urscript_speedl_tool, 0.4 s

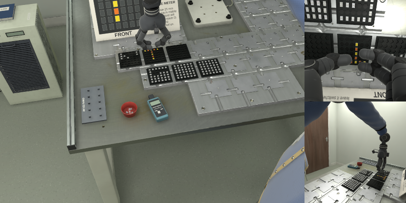R -26 960 1106, 0 100 0, -99 0 -17, 13, tips 0 -19 159, 15 17 160, -15 16 160. Base. Camera 1046, -3 77 63, 100 3 0

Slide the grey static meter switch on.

speedl(in_tool([-0.003, 0.000, -0.003, 0.00, 0.00, 0.00]), a=5)
rq_move(228)
set_thumb([0.000, -0.010, 0.010])
set_index([0.000, 0.011, 0.010])
set_middle([0.000, 0.012, 0.010])
set_base([0.000, 0.000, 0.000])
